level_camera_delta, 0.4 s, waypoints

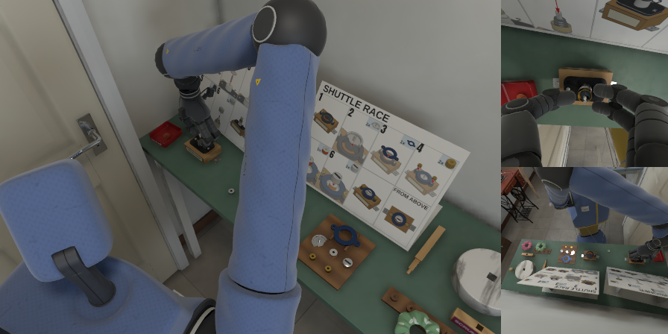R -219 870 882, 0 100 0, 71 0 -70, 26, tips 0 -25 159, 15 23 160, -15 23 160. Base. Camera 930, -5 76 65, 100 6 0

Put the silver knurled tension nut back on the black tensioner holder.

R501465499501499500501t500500500i500501500m500500500 B500500500
